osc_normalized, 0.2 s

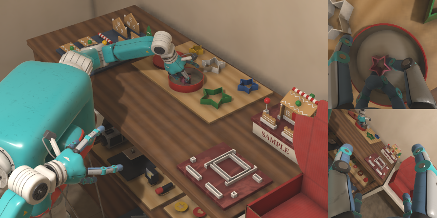R 310 -175 323, 32 91 -28, 94 -34 -5, 126, tips 0 -73 123, 72 0 123, 0 72 123, -72 0 123. L 289 647 35, 29 36 -89, 80 -60 2, 19, tips 0 17 123, 73 0 123, 0 -15 123, 17 0 79. Camera 813 -1088 1204, -27 76 -59, 95 31 -3

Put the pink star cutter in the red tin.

[0.000, 0.000, 0.000, 0.000, 0.000, 0.000, -1.00, 0.000, 0.000, 0.000, 0.000, 0.000, 0.000, 0.000, 0.000, 0.000, 0.000, 0.000, 0.000, 0.000, 0.000, 0.000, 0.000, 0.000, 0.000, 0.47, 0.000, 0.098, 0.005, 0.000, 0.000, 0.000, 0.000, -0.107, 0.026, 0.000, 0.000, 0.000]
